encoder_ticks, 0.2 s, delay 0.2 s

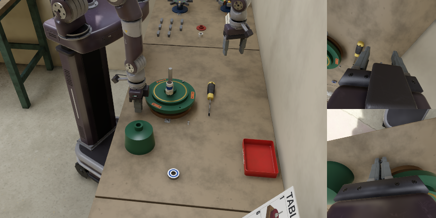R joints -6 28 61 90 2 1 -26, 332 -161 25, -1 0 -100, -49 87 0, 8. L joints 8 55 -1 87 0 39 127, 531 259 154, 0 0 -100, 70 71 0, 64. Torso joints 788. Base. Camera 1015 -925 944, -44 60 -67, 81 58 -1
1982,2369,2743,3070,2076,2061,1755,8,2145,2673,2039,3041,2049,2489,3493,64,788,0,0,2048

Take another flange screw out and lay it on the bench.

1983,2355,2777,3041,2112,2070,1719,0,2145,2674,2039,3039,2049,2490,3493,64,788,0,0,2048
